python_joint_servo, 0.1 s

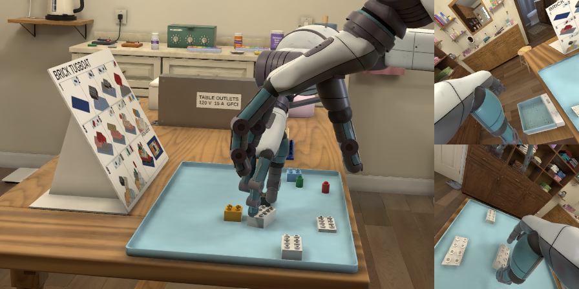R joints 127 21 -93 98 92 -49 -3, 689 196 46, 1 1 -100, 17 98 2, 46, tips 21 13 153, 22 103 154, 9 54 93. L joints 104 98 -50 123 76 -78 46, 582 542 215, 0 0 -100, -94 -33 0, 119, tips 22 14 152, 30 -130 154, 6 -130 154. Torso joints 283. Base. Camera 458 1436 438, 24 -94 -23, -97 -26 4
right.servo_j([2.209, 0.361, -1.631, 1.714, 1.605, -0.853, -0.058])
right.gripper.move(0.046)
right.move_thumb(0.021, 0.013, 0.153)
right.move_index(0.022, 0.103, 0.154)
right.move_middle(0.009, 0.054, 0.093)
left.servo_j([1.814, 1.712, -0.870, 2.143, 1.332, -1.355, 0.808])
left.gripper.move(0.119)
left.move_thumb(0.022, 0.014, 0.152)
left.move_index(0.030, -0.130, 0.154)
left.move_middle(0.006, -0.130, 0.154)
torso.move(0.283)
base.move(0.000, 0.000, 0.000)

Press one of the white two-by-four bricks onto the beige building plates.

right.servo_j([2.192, 0.360, -1.638, 1.713, 1.583, -0.837, -0.056])
right.move_index(0.021, 0.103, 0.154)
left.servo_j([1.813, 1.712, -0.871, 2.144, 1.331, -1.354, 0.809])
